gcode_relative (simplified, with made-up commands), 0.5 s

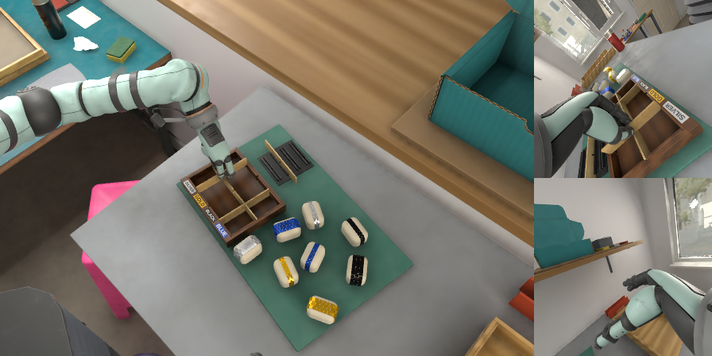R 451 -254 400, 69 56 -45, 67 -73 12, 81, tips 13 -10 103, 18 89 104, 3 90 105. L 522 238 49, 0 -7 -100, -18 98 -7, 0, tips 12 -33 104, 18 -43 105, 4 -44 105. Base. Camera 406 -331 863, 20 52 -83, 90 -43 -6

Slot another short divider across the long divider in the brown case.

T2 G91 G1 X0.0 Y0.4 Z-1.3 A0.0 B0.0 C0.0 S0.5
T2 M100 (thumb) 0.6 5.9 3.0
T2 M100 (index) 0.0 -4.5 3.5
T2 M100 (middle) -0.2 -2.9 1.6
